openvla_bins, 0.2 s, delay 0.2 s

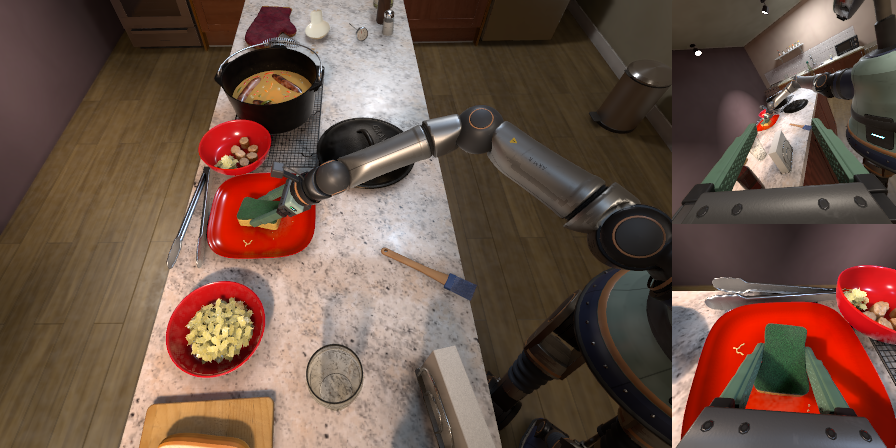R -180 -30 861, -76 27 59, 15 -81 57, 55. L 422 331 245, -38 -72 58, 88 -8 47, 80. Camera 1655, -2 -56 -83

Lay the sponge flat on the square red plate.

128 126 135 128 128 128 172 128 128 128 128 128 128 255
